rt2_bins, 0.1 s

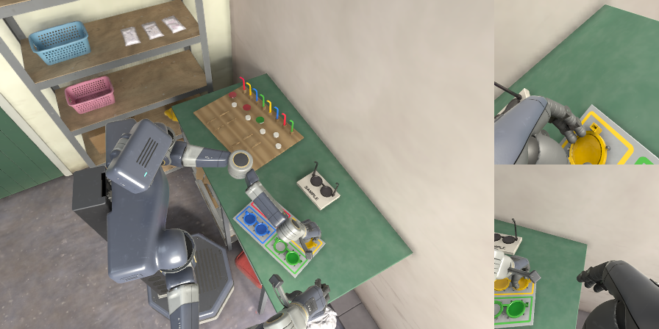R 421 -396 308, 1 39 -92, 100 6 3, 96, tips 15 -12 123, 21 106 124, 4 106 125, -13 107 122, -28 104 102. L 576 -178 34, 0 0 -100, -98 -21 0, 31, tips 15 -23 125, 24 -69 126, 7 -69 126, -10 -40 66, -21 -39 59. Base. Camera 214 -544 1274, 14 53 -83, 97 -26 0

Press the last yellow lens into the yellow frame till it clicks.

0 128 128 128 128 128 128 0 128 128 128 128 128 128 128 128 128 128 128 128 128 128 128 128 128 128 128 128 128 194 128 131 127 128 124 127 128 124 127 128 128 127 128 128 127 128 128 128
